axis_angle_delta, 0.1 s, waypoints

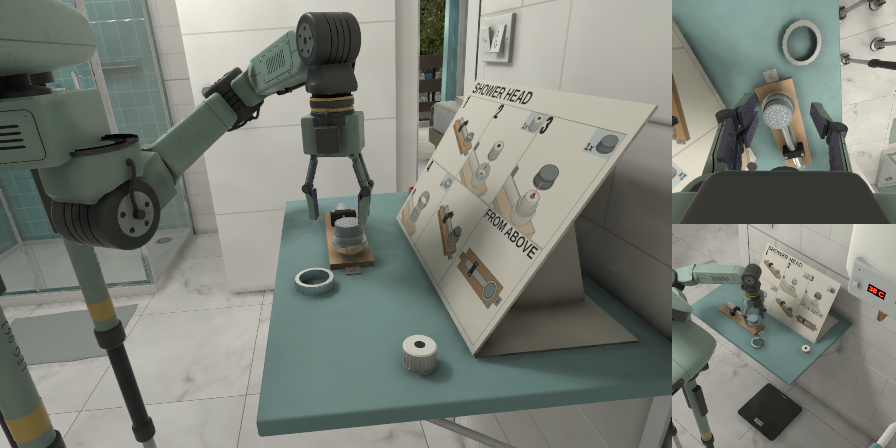R 574 -36 97, 0 0 -100, -93 37 0, 68. Camera 483 -644 327, 13 92 -38, 98 -17 -6

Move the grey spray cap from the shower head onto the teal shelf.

position: 1.5 1.6 -1.0; rotation: 0.77 -0.64 0.04 0.4
